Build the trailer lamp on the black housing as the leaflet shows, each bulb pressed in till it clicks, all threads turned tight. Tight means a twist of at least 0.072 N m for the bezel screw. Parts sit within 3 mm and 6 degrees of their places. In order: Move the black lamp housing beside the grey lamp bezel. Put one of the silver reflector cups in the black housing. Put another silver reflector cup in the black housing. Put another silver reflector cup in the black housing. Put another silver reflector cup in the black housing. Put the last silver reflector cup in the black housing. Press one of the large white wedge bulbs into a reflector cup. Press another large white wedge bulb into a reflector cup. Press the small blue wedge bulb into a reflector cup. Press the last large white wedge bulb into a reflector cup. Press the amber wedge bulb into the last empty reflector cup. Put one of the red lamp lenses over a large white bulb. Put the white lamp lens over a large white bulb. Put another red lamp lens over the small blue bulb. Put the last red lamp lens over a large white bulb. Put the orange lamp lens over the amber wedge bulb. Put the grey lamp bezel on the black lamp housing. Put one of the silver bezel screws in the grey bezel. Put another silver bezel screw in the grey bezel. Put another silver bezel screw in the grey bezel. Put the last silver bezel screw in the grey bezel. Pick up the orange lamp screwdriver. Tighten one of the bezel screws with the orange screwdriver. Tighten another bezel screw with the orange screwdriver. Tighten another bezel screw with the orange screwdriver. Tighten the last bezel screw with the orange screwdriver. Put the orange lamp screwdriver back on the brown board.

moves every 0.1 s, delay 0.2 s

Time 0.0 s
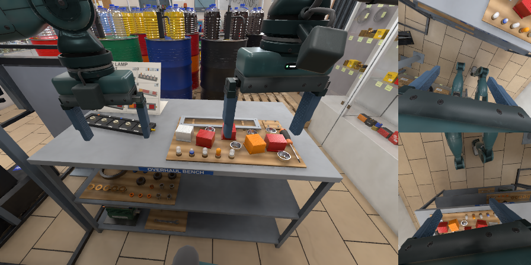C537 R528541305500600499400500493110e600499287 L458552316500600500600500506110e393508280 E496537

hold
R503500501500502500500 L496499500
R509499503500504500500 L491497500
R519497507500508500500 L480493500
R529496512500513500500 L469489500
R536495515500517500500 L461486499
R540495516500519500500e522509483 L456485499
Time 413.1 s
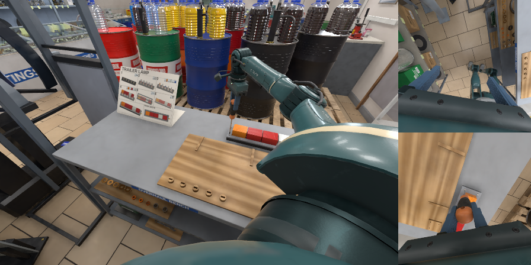C540 R541595410500600500450500587031e570552342 L372533243500600500577500564110e386508175 E460540

R500500500500489500500
R500500500
hold
R500501500500500500500
R500504500
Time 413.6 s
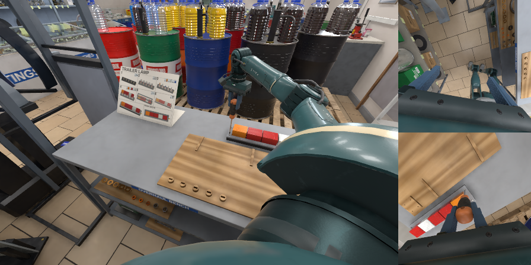C540 R541595410500600500428500569031e569552342 L372533243500600500577500564110e386508175 E460540

R500506500500503500500
R500505500500521500500
R500503500500541500500
R500503500500552500500
R500503500501554500500
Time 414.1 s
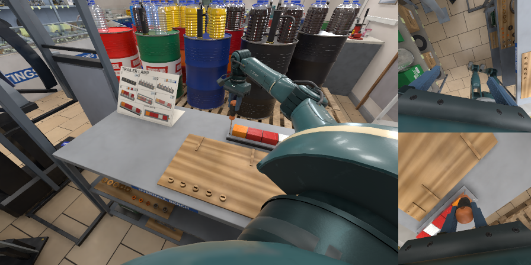C540 R541597410500600499461501592031e569553342 L372533244500600500577500564110e386508175 E460540

R499503500501553500500
R500503500500553501500
R500503500500554501500
R499503500500554500500
R499503500500553500500
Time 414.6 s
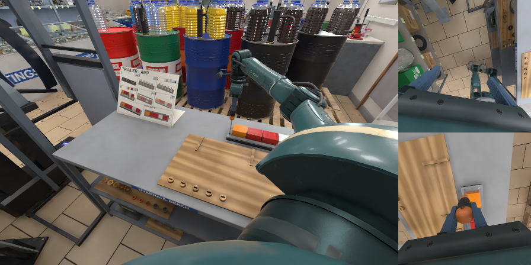C540 R541597410500600500555500584031e569554342 L372533243500600500577500564110e386508175 E460540

R499503500500553500500
R500503500501554501500
R500503500501554500500
R500503501500553501500e497507500
R499503501500553500500
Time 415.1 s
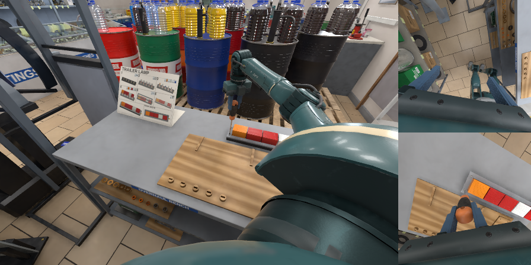C540 R541597410500600500599500511031e569555342 L372533244500600500577500564110e386508175 E460540

R499503500500554500500
R499503500501554500500
R500503500501554501500
R500503500500554501500
R500503501500553500500
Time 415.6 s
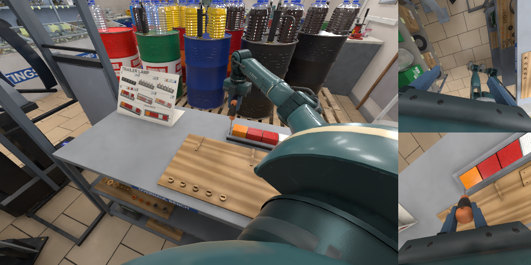C540 R541596410500600501564500423031e568557342 L372533244500600500577500564110e386508175 E460540

R499503500500553500500
R500503500500554500500
R500503500500554500500
R500503500500553500500
R499503500500550500500
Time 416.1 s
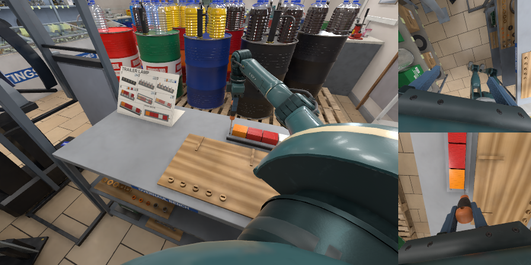C540 R541596410501600500463501407031e567559342 L372533243500600500577500564110e386507175 E460540

R500500500500532500500
R500496500500509500500
R500496500500481501500
R500497499500459501500
R500499500500449500500
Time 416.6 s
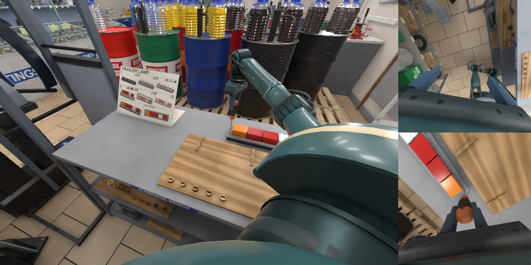C540 R541596410500600500448500415031e566559342 L372533243500600500577500564110e386507175 E460540

R500499501500447500500
R500499500500447500500e501499500
R500499500500447500500
R500500500500447500500
R500500500500448500500
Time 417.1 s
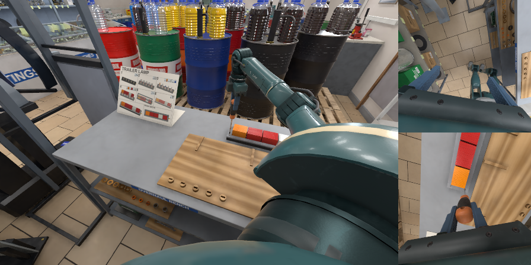C540 R541596410500600501533501406031e568558341 L372533243500600500577500564110e386508175 E460540

R500500500499448500500
R500499500499447500500
R499499500500447500500
R500500500500447500500
R500500500500447500500
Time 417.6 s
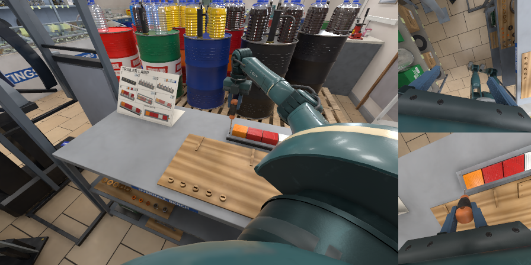C540 R541596410500600500599500484031e568555342 L372533243500600500577500564110e386508175 E460540

R500500500500447500500
R500499500500447500500
R501499500499447500500
R500500500499447500500
R499500500500448501500
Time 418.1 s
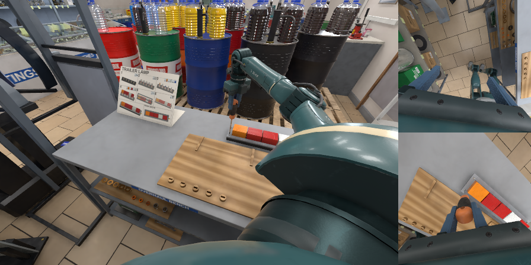C540 R541595410500600500575500566031e569554342 L372533243500600500577500564110e386508175 E460540

R500500500500448500500
R501499500499447500500
R500500500499447500500
R499500500500447500500
R500500500500447500500
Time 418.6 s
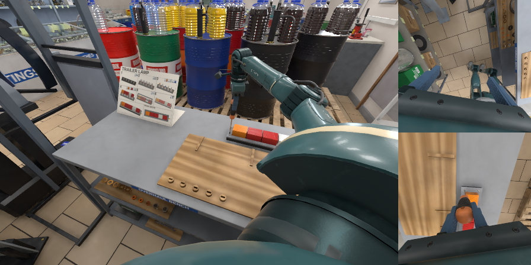C540 R541596410500600499477501597031e569552342 L372533243500600500577500564110e386508175 E460540

R500500500499451500500
R501503500499469500500
R500506500500492500500
R500505500501520500500
R499503500501541500500
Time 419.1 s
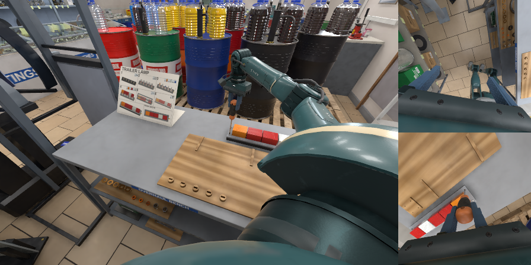C540 R541597410501600500432501573031e570552342 L372533244500600500577500564110e386508175 E460540

R500503500500551500500
R500503500500554501500e499507499
R500503500501554501500
R499503500500554500500
R499503500500554500500
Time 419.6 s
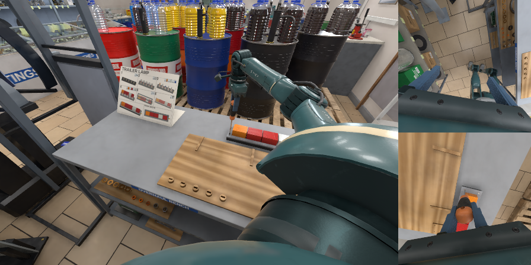C540 R541597410500600500509500600031e569554342 L372533243500600500577500564110e386508175 E460540

R499503500500554500500
R500503500500554501500
R500503500500554501500
R499503500500554500500
R499503500500554500500
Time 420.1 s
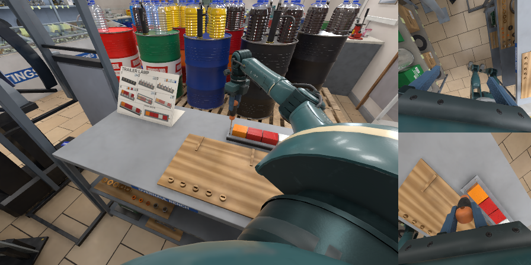C540 R541597410500600500588500548031e569555342 L372533243500600500577500564110e386508175 E460540

R499504500501554500500
R500504500501554500500
R500504501500554501500
R500504501500554501500
R499504500500554500500
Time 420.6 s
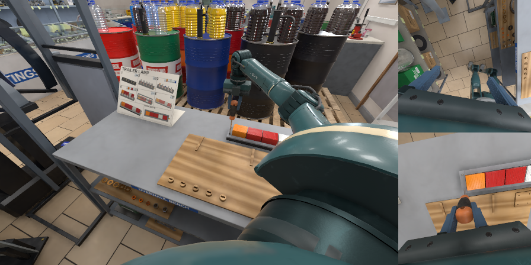C540 R541597410500600500584500445031e569556342 L372533244500600500577500564110e386508175 E460540

R499504500501554500500
R499504500500554500500
R500504500500554500500
R500504500500554500500e496508499
R500504500500554500500
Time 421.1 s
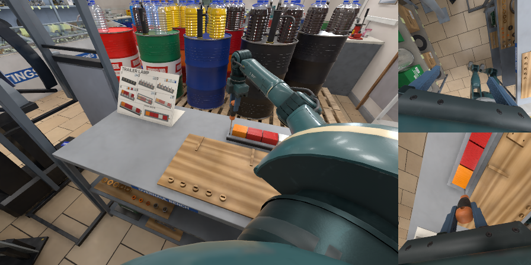C540 R541597410500600500511500401031e568557342 L372533243500600500577500564110e386508175 E460540

R500504500500554500500
R500504500500550500500
R500504500500532500500
hold
R500504500500503500500
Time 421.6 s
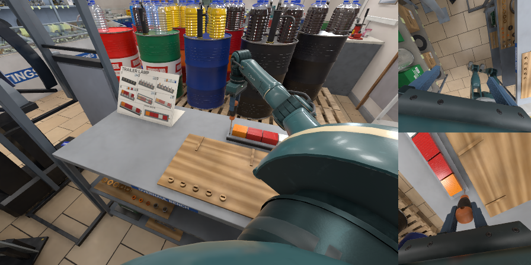C540 R541597410501600500432501427031e566560342 L372533244500600500577500564110e386508175 E460540

hold
hold
R500500500
R500497500500497500500
R500496500499479501500
R500497500500459501500
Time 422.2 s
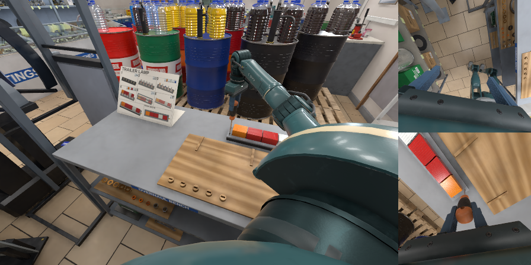C540 R541596410501600500432501427031e566560341 L372533243500600500577500564110e386507175 E460540

R500499500500449500500
R500500500500447499500
R499499500500447500500
R500499500500447500500
R501500500499447500500
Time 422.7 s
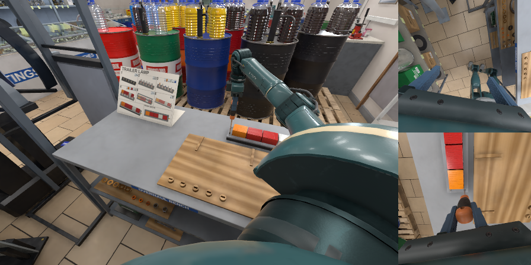C540 R541596410500600501513501401031e568557341 L372533243500600500577500564110e386507175 E460540

R500500500499447500500
R499500500500447500500
R500499500500447501500
R500500500500448500500
R500500500500448500500
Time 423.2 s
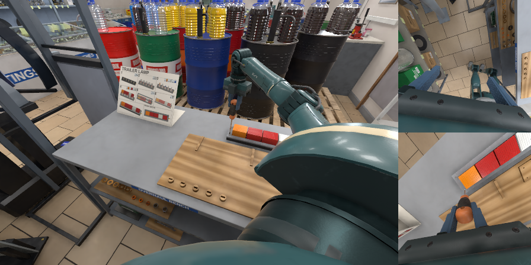C540 R541596410500600500585500448031e569555341 L372533243500600500577500564110e386508175 E460540

R500499500499447500500
R500499500499447500500
R500500500500447500500
R500500500500447500500
R500499500500447500500
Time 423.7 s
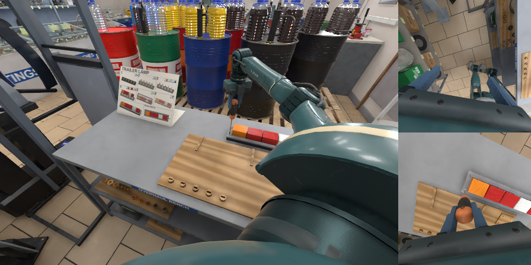C540 R541596410500600500587500550031e569554342 L372533243500600500577500564110e386508175 E460540

R500500500499447500500
R500500500499447500500
R500500500499447500500
R500499500500447500500
R500500500500447500500
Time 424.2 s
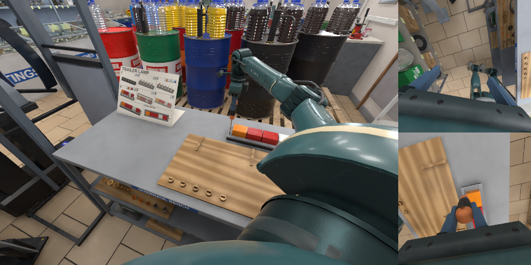C540 R541596410500600500506500600031e570552342 L372533243500600500577500564110e386508175 E460540

R500500500499447500500
R500500500499451500500
R500503500500469500500
R501506500500492500500
R501506500500520500500
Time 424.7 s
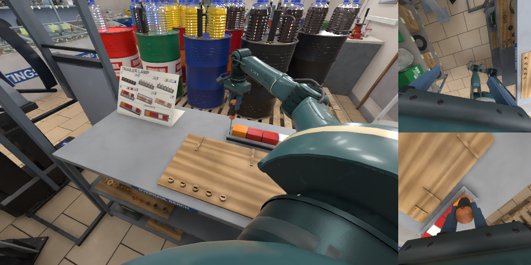C540 R541596410500600500431500572031e570551342 L372533243500600500577500564110e386508175 E460540

R499504500500542500500e498506499
R499504500500551500500e498507499
R500504500500553500500
R500504500500554501500
R500504500500554500500
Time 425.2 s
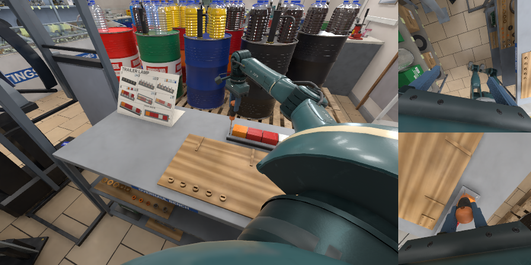C540 R541597410500600500479500598031e569553342 L372533244500600500577500564110e386508175 E460540

R499504500500554500500
R499504500500554500500
R499504500501554500500
R499504500501554500500
R500504500500554501500
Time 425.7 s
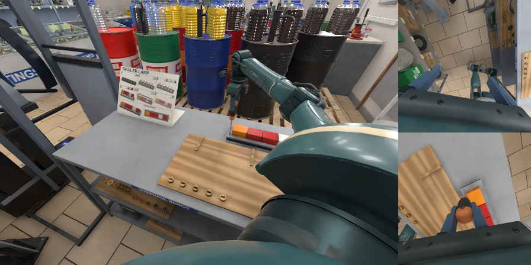C540 R541597410500600500570500571031e569554342 L372533243500600500577500564110e386508175 E460540

R500504501500554501500
R499504500500554500500
R499504500500554500500
R499504500500554500500
R500504500500554500500
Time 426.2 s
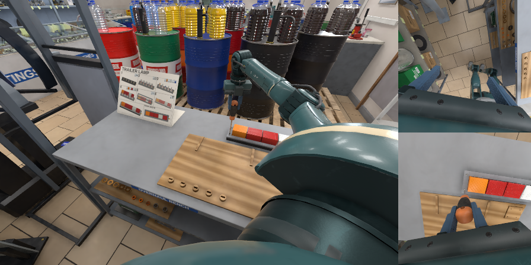C540 R541597410500600500596500472031e569555342 L372533244500600500577500564110e386508175 E460540

R499504500501553500500
R500504500501554500500
R500504500500554500500
R500504501500554500500e495507500
R499504500500554500500e495509499
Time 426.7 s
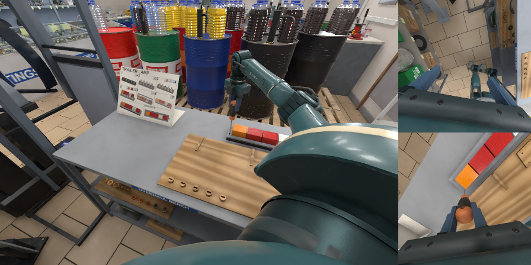C540 R541597410500600501530500405031e568557342 L372533244500600500577500564110e386508175 E460540

R500505500500554500500
R500505500500554500500
R500504500500550500500
R500501500500532500500
R500497500500509500500
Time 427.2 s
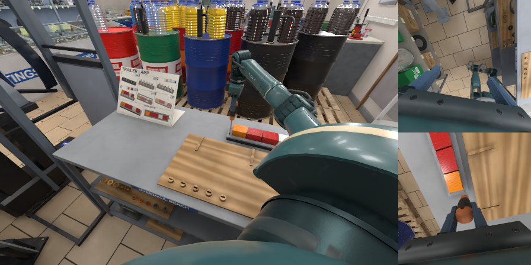C540 R541597410501600500439501421031e566559342 L372533244500600500577500564110e386508175 E460540

R500497500500481500500
R500497500500459501500
R500499500500449500500
R500500500500448500500
R499500500499448500500
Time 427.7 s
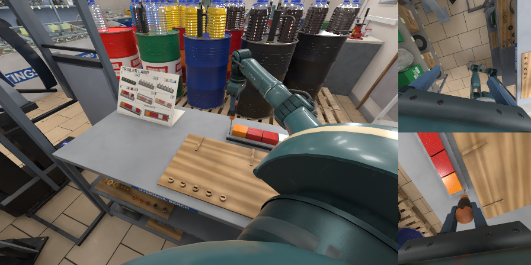C540 R541596410500600501475501403031e567558341 L372533243500600500577500564110e386508175 E460540

R500499500499447500500
R500499500500447500500
R500500500500447500500
R500500500500447500500
R500499500500447501500
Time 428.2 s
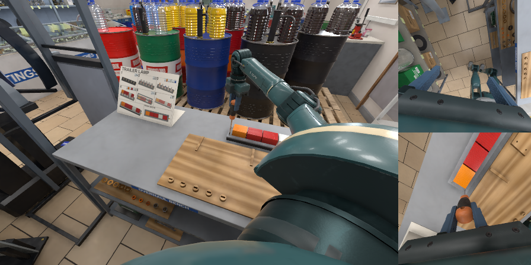C540 R541596410500600500566500425031e568556341 L372533243500600500577500564110e386508175 E460540

R500499500500447500500
R500500500500447500500
R500500500499448500500
R500500500499448500500
R499500500500447500500
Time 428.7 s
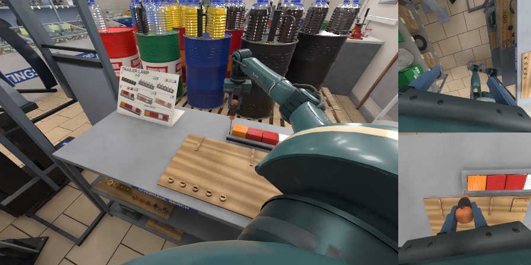C540 R541596410500600500599500513031e569554341 L372533243500600500577500564110e386508175 E460540

R500499500500450500500
R500499500500469500500
R500500500500489500500
hold
hold
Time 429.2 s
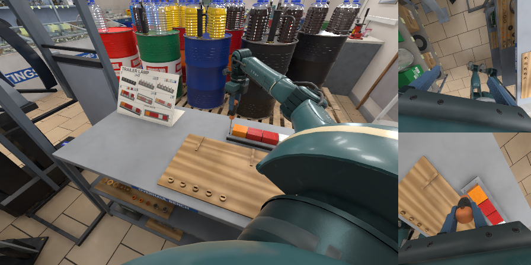C540 R541596410500600500570500572031e570553342 L372533243500600500577500564110e386508175 E460540

R500504500
R500507500500503500500
R500506500500522500500
R499504500500544500500
R500504500500554501500e498508500
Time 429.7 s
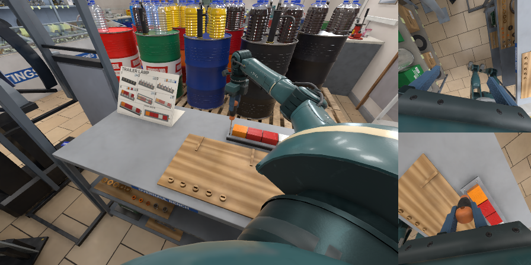C540 R541597410500600500578500562031e569554342 L372533244500600500577500564110e386508176 E460540

R500504500500556501500e498509499
R499504500500556500500e499504499
R499505501500556500500e498503500
R500505501500556500500
R500505500501553501500
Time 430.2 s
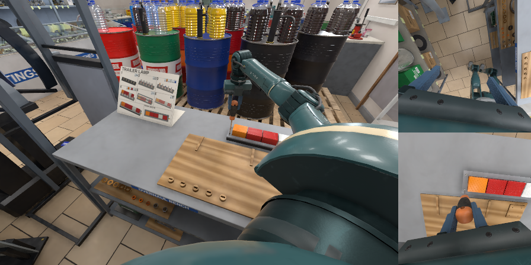C540 R541597410500600500594500467031e568556342 L372533244500600500577500564110e386508176 E460540

R500505500501534500500
R499505501500514500500
hold
hold
R500505500500498501500
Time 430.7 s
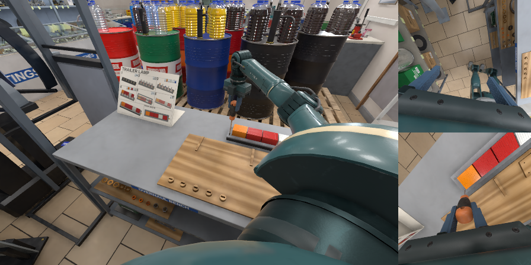C540 R541597410500600500567500426031e568557342 L372533244500600500577500564110e386508176 E460540

R500504501500495501500
hold
R499502501
R499498500
R499493500
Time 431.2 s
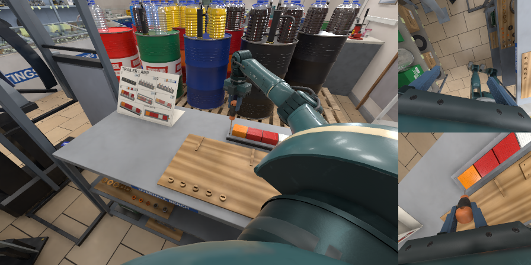C540 R541597410500600500570500429031e568556342 L372533243500600500577500564110e386508175 E460540

R500487500
R501482499
R504478492499499501500
R509478483497497502500
R517488471495496504500
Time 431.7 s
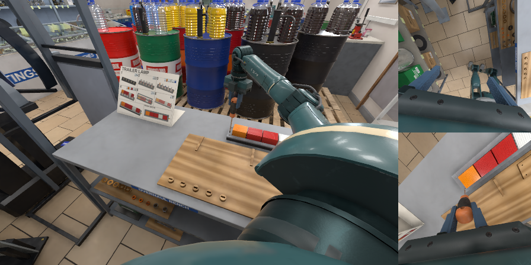C540 R541591410499600500570501429031e570554341 L372533243500600500577500564110e386507175 E460540

R523500460494494506500
R527507454493493506500
R528508451493493506500
R526508450492493506500
R526508450492493506500
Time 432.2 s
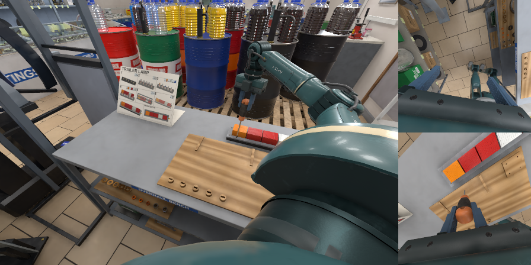C540 R553589388491599489578501437031e593546328 L372533243500600500577500564110e386508175 E460540

R527509450491493506500
R528509450491493506500e513454469
R529509451491493505500e511469471
R529509450492493505500
R529510450491493505500
